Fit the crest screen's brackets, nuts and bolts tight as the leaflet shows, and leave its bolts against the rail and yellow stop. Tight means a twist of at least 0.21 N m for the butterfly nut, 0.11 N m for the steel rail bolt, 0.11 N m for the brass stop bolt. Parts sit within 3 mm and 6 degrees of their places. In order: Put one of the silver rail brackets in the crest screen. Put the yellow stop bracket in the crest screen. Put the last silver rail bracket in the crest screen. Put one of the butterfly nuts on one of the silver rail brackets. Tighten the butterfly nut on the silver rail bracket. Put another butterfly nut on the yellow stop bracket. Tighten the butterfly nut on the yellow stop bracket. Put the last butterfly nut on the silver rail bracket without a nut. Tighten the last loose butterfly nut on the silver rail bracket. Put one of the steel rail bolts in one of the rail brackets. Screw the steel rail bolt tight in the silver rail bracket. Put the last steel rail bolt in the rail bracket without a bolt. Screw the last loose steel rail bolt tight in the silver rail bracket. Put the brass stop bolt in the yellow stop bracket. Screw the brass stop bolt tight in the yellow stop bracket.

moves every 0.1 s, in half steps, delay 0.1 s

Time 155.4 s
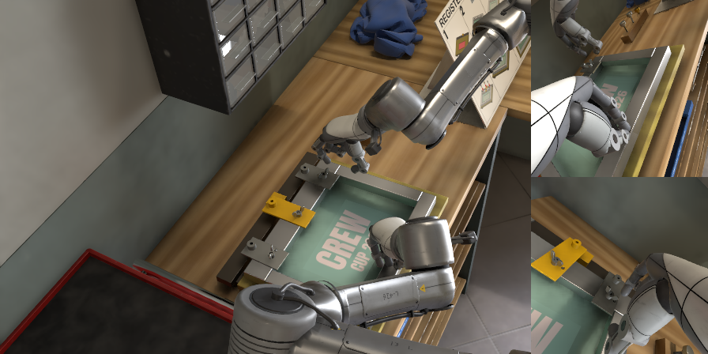C547 R514752491500600501413499550035t514516626i516587628m507547579r489544571e611682523 L535761434500600501536501407000t518454632i524444634m506442634r489439631e484679352

Ri500510507 Lt500494498i500502499m500501500
R500500500t498489504i500511505 Lt500492498i499503499m500502500
Rt499494501 Lt500491497i499504499
Rt499497500 Lt500491497
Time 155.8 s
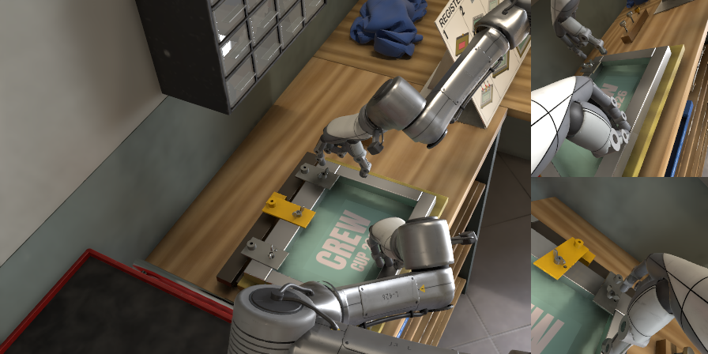C547 R514752491500600500413500549056t511502634i516600636m507547580r489544571e611682523 L535761434500600501536501407000t518454632i524443634m506443634r489439631e484679352

Lt500494498i500503499
Lt499498500i500501500m500498501
Lt499500500i500499500
Lt499502501i500499501m500497501
Lt499503501i500498501
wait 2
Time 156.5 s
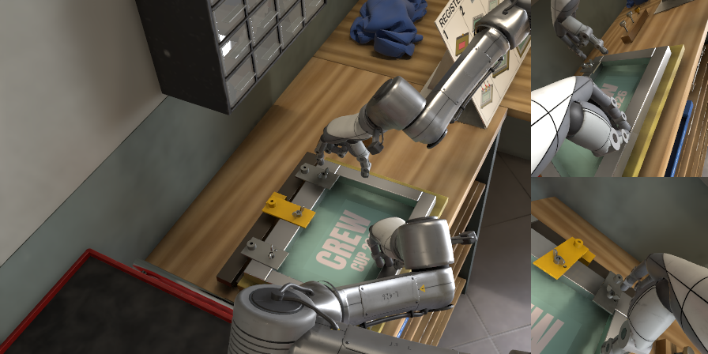C547 R514752491500600500413500549057t511501633i516601636m507547580r489544571e611682523 L535761434500600501536501407000t518454632i524443634m506442634r489439631e484679352

R494508497 Lt499502501
R490518496 Lt499501501i500499501
R493522496
R499518499500502500500
R511510502 Lt499502501i500498501
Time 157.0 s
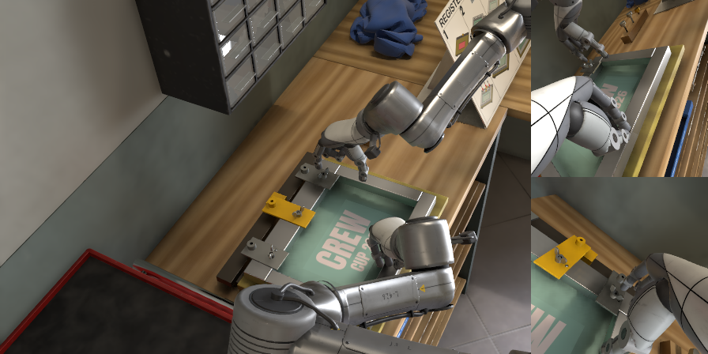C547 R512756490500600500413500549057t511501633i516601636m507547580r489544571e610685523 L535761434500600501536501407000t518454633i524444634m506442634r489439631e484679352

R523502504500500500500 Lt499503501
R528498496 Lt499504501i501497501
R525498484e510492501
R516500476 Lt499505501
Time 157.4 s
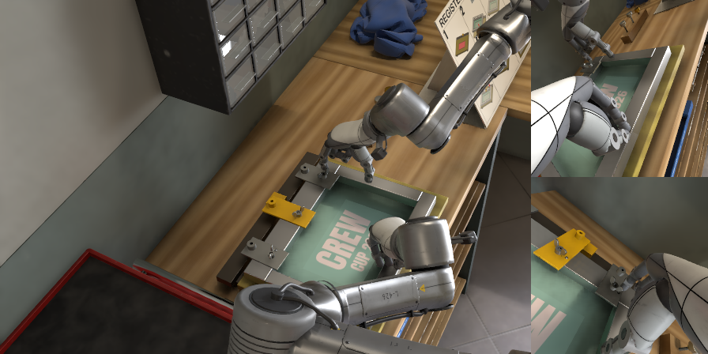C547 R517757490500600500413500550057t511501633i516601636m507547580r489544571e614684523 L535761434500600501536501407000t518454633i524444634m506442634r489439631e484679352

R507500471 Lt499504501
R497500470 Lt499501501i500499501
R487500470i501499500 Lt500497499i500501500m501500500
R476500476i502498500 Lt500494498i500502499m500501500
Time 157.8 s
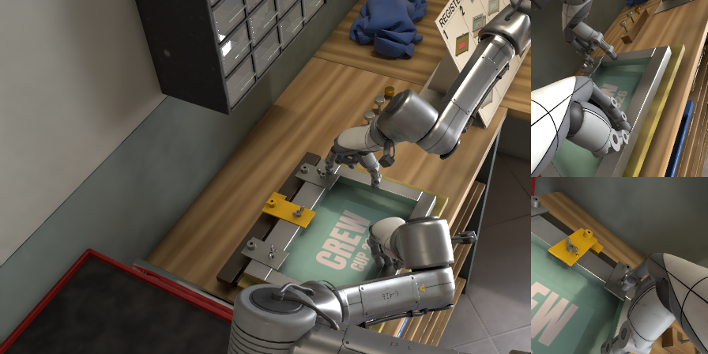C547 R518757485500600500414500550057t511501633i514602635m507547580r489544571e610685523 L535761434500600501536501407000t518454632i524444634m506442634r489439631e484679352

R469498486i503499500 Lt500495499i500501500
R467498500 Lt500497499m500500501
R472498513i502503499 Lt500497499m500499500
R480498522i501505499 Lt499499500i499500500m500499500
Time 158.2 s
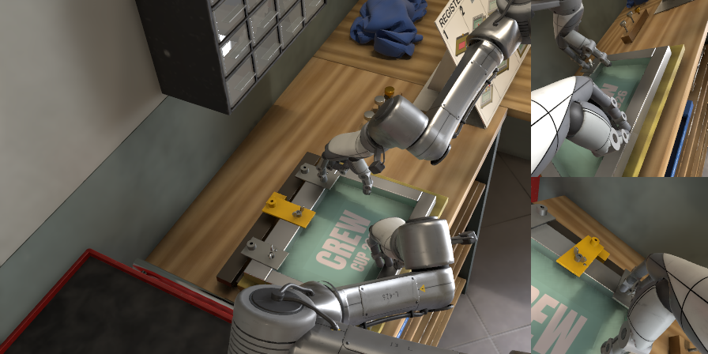C547 R512757484500600500413500550054t511501633i517596636m507547580r489544571e605686522 L535761434500600501536501407000t518454632i524444634m506443634r489439631e484679352

R490500529i501507499 Lt499500500i500499500
R503500530i499507499 Lt499501501i500498501m500499501
R514500526i499507499 Lt499501501
R524500519i498506499 Lt500498499i500501500
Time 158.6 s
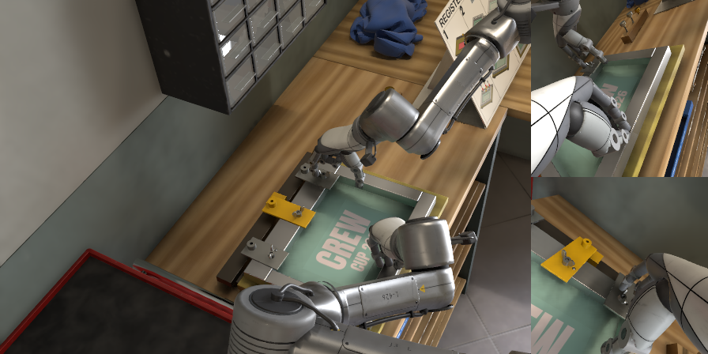C547 R511757489500600500413500549056t511501633i519599635m507547580r489544571e607686522 L535761434500600501536501407000t518454632i524443634m506442634r489439631e484679352

R530500508i497503499 Lt499499500
R532500497i497500500 Lt499501500i500499500
R529500486i497497501e514496502
R519500476i498494501e501498501
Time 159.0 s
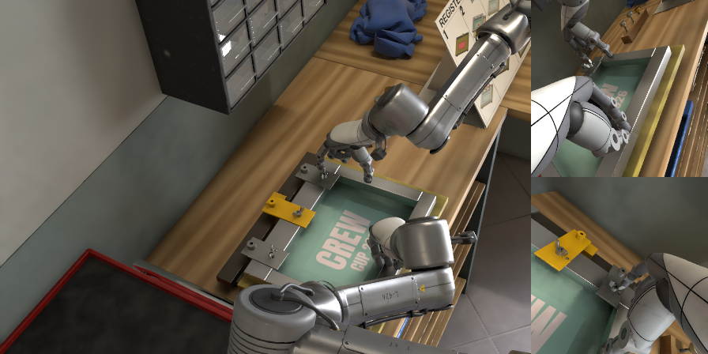C547 R517757490500600500413500549061t511501633i517609634m507547580r489544571e614684523 L535761434500600501536501407000t518454632i524443634m506442634r489439631e484679352

R510500468i498491502e489504498 Lt500498500i500500501
R497500468i500489502e476502497 Lt500494498i500503499m500501500
R485502468i502489502 Lt500491497i499504499
R476500476i503491502 Lt500493498i500503499
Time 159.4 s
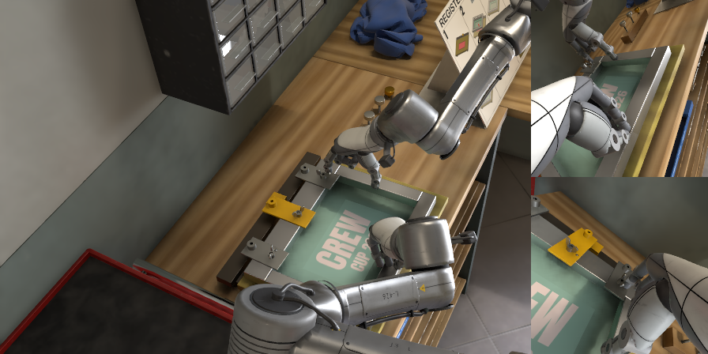C547 R518757485500600500414500550058t511501633i513603635m507547580r489544571e610685523 L535761434500600501536501407000t518454632i524444634m506443634r489439631e484679352

R471502485i504495501 Lt500495499i500502500
R469500499 Lt500497499i500501500m500499500
R472500513i502503500 Lt499499500i500500501m500498501
R481498524i501506500 Lt499501501i500499501
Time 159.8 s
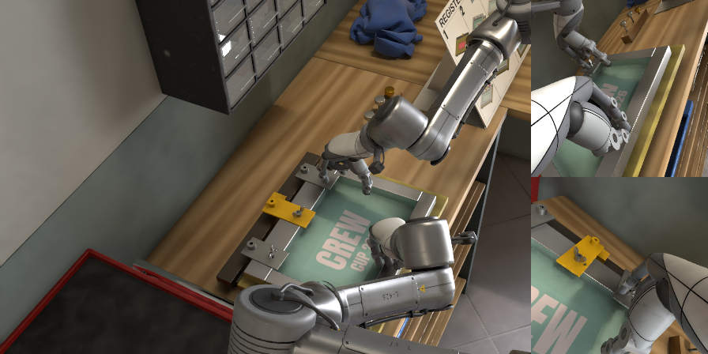C547 R512757484500600500413500550053t511501633i516593636m507547580r489544571e605686522 L535761434500600501536501407000t518454632i524444634m506443634r489439631e484679352

R490498529i501508499 Lt499502501i500498501
R503500530i500509499 Lt499503501i500497501m500498501
R514500526i499509499
R524500519i498509499 Lt499504501
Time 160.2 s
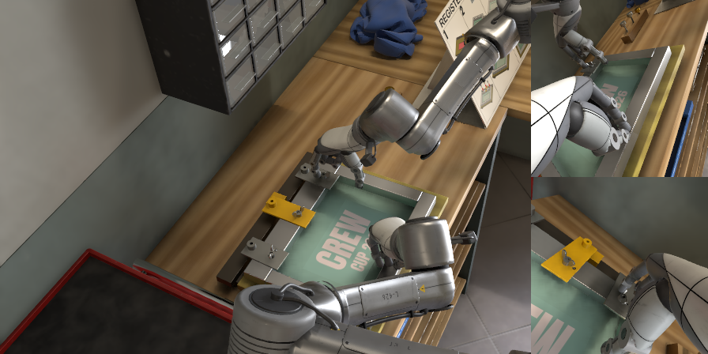C547 R511757489500600500413500549055t511501633i519598636m507547580r489544571e608685522 L535761434500600501536501407000t518454633i524444634m506442634r489439631e484679352

R529500510i497506499 Li501497501
R531500498i497502499 Lt499505501
R529500486i497498500 Lt499503501
R521500476i497495500 Lt499500501i500499501m500499501
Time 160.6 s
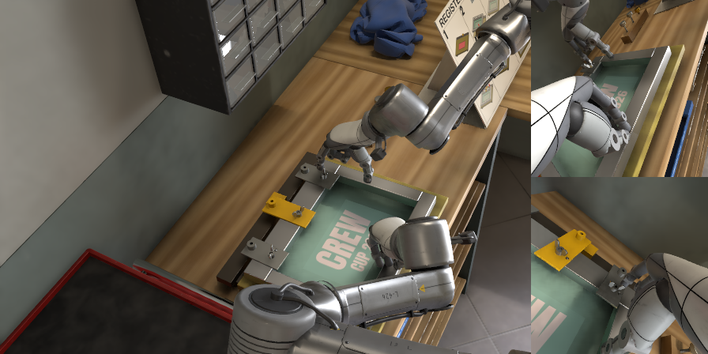C547 R516757491500600500413500549060t511501633i518608634m507547580r489544571e613685523 L535761434500600501536501407000t518454632i524444634m506442634r489439631e484679352

R510500468i498492501 Lt500496499i500501500
R497500468i499490501e476504494 Lt500494498i499502499m500501500
R485502468i501489502e467502495 Lt500497499i500501500m501500500
R477500474i503490502 Lt499499500i500499500m500499500
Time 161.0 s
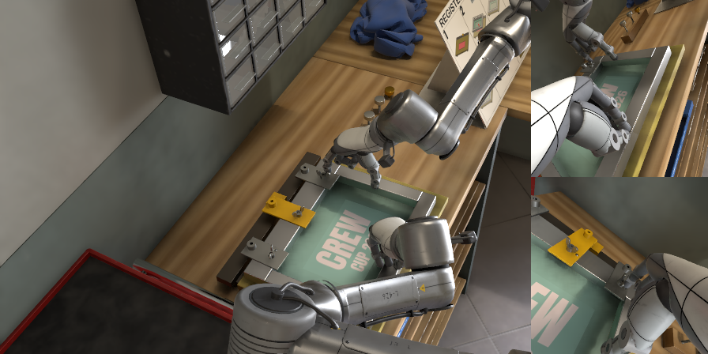C547 R518758485500600500414499550059t511501633i512605634m507547580r489544571e610686523 L535761434500600501536501407000t518454632i524444634m506443634r489439631e484679352

R471500485i504493502
R470502497i504497501 Lm500498501
R471498512i503502500 Lt499499500m500499501
R480498522i502505500 Lt500496499i500502500m500501500
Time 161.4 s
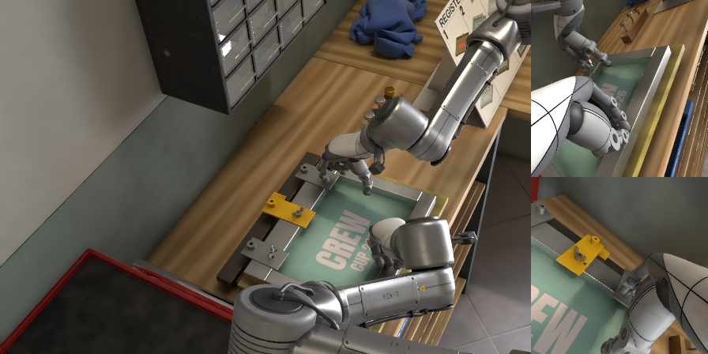C547 R512758484500600500413500550053t511501633i516593636m507547580r489544571e605686522 L535761434500600501536501407000t518454632i524443634m506442634r489439631e484679352

R492500527i501508500 Lt500496499
R503500530i500510499 Lt500496499
R514500526i499509499 Lt500497499m500499500
R524500521i498509498 Lt499499500i499500500
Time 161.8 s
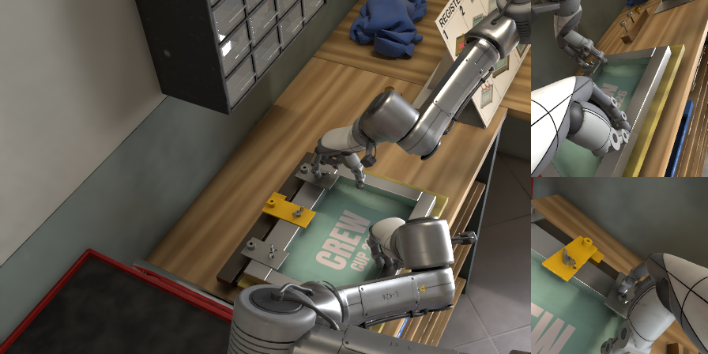C547 R511757489500600500413500549055t511501633i519597636m507547580r489544571e608686522 L535761434500600501536501407000t518454632i524443634m506443634r489439631e484679352

R530500511i498506499 Lt499501501i500499501m500498501
R531500498i497502499
R529500486i497498500
R520500475i497495501 Lt499502501
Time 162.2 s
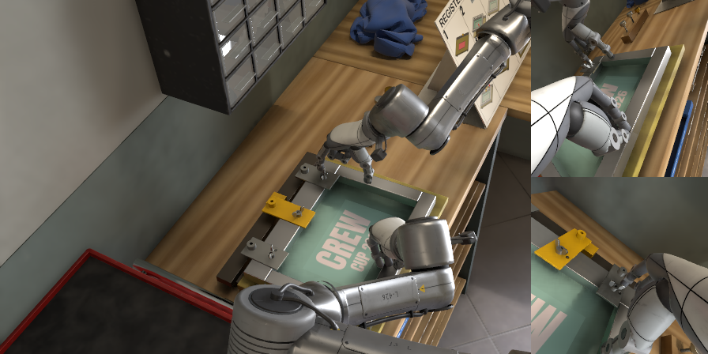C547 R517758490500600500413500549061t511501633i518609634m507547580r489544571e614685523 L535761434500600501536501407000t518454633i524444634m506442634r489439631e484679352

R510500468i498491502e490500499 Lt499503501i500498501
R497500468i499489502e476500497 Lt499504501i500497501
R487500470i501488502 Lm500498501
R476500476i503490502 Lt499504501
